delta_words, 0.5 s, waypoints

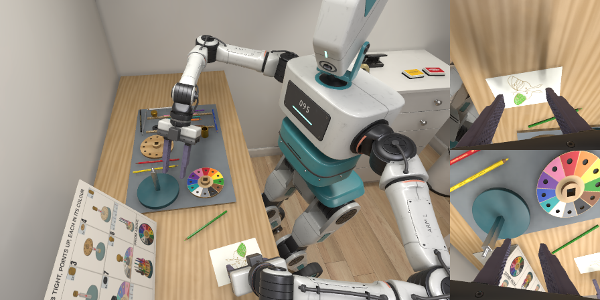R -156 669 555, -16 89 -42, 94 2 -33, 52. L 69 748 281, -14 86 48, -96 0 -28, 76. Base. Camera 1640, 1 71 70, 100 -2 0

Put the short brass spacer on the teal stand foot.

R right 1 down 34 away 192 tipaway 17 ccw 26 tipright 2 L right 0 tipaway 0 B500500500
